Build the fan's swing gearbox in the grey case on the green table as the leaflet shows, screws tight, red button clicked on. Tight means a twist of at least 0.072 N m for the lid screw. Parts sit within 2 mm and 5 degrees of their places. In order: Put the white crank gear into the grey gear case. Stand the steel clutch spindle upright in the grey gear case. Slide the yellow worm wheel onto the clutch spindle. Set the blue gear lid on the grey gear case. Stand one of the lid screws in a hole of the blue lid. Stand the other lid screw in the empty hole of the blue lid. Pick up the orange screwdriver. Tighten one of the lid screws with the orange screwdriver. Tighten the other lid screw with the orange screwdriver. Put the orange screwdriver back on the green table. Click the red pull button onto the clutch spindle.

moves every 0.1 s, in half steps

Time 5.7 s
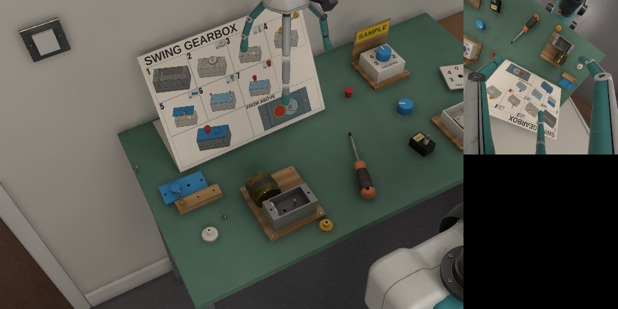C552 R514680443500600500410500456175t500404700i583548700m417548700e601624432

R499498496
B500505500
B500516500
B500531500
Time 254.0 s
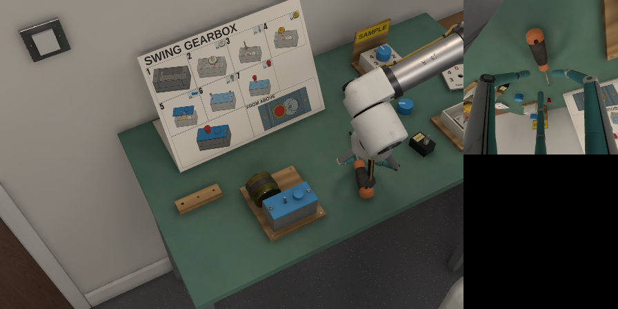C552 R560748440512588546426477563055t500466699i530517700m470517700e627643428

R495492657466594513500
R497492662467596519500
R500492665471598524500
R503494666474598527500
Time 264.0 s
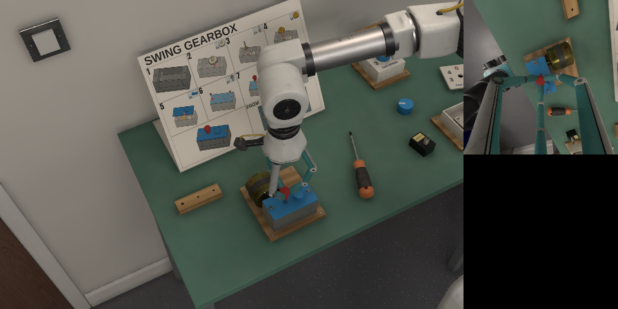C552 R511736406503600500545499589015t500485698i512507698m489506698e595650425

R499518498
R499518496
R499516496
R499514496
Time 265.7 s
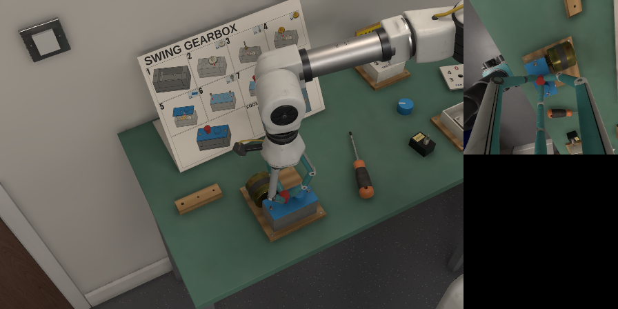C552 R511739406503600500545499589015t500485698i512507698m489507698e594651425

hold
R499496496t500508498i489493496m512493496
R499498498t500500499i500500501m501500500
Rt500499500i501500500m499500500
R499494498t500498500i501500500m499501500
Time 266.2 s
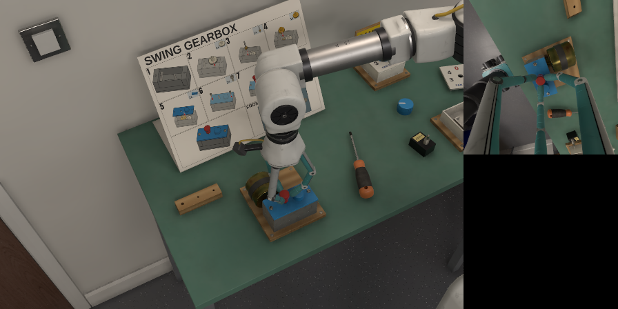C552 R511739406503600500545499589019t500483698i514508699m487508699e594651425

R499478496t500498500i501501499m499501499
R499456496t500498500i502501499m498501499
R500434496t500498500i503502500m497502500
R501420497t500497501i504502501m495502501
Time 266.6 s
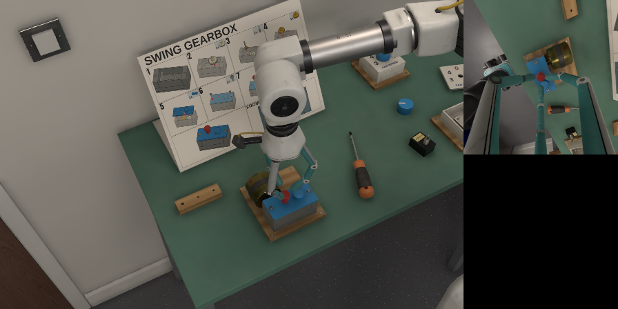C552 R511732406503600500545499589024t500481698i516509698m485509698e595649425

R501422497t500497501i504502501m496502501
R499434498t500497501i503502501m496502501
R499458496
R499476496i501501501
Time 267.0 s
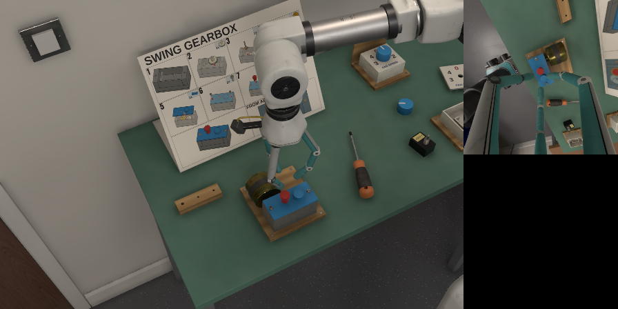C552 R511723406503600500545498589032t500477699i519511699m480511699e595643425

Rt500499500
hold
hold
hold
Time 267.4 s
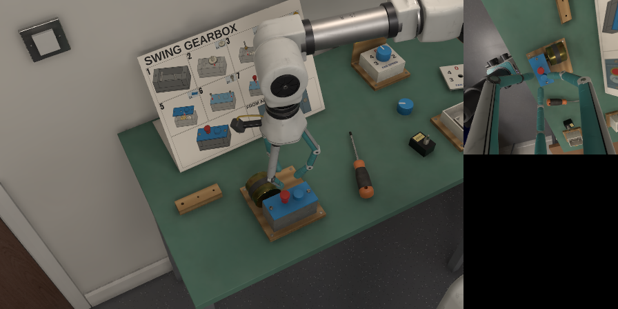C552 R511722406503600500545499589033t500477699i520511700m480511699e595643425

hold
hold
hold
hold
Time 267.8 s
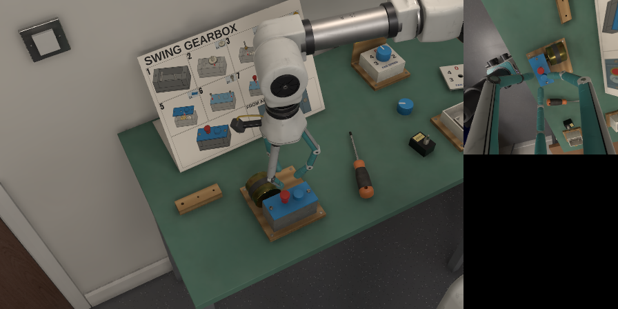C552 R511722406503600500545498589033t500477699i520511700m480511699e595643425

done
